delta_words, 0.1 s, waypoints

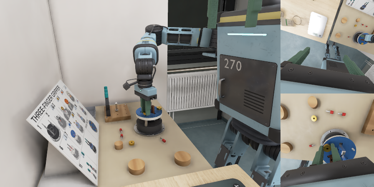R 12 355 763, 0 100 0, -54 0 84, 24. L 205 -7 450, 0 100 0, -29 0 96, 110. Base. Camera 473, -1 33 94, 100 4 0

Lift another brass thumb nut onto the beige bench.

R up 2 near 1 ccw 35 close 6 L right 1 tipaway 0 B500500500
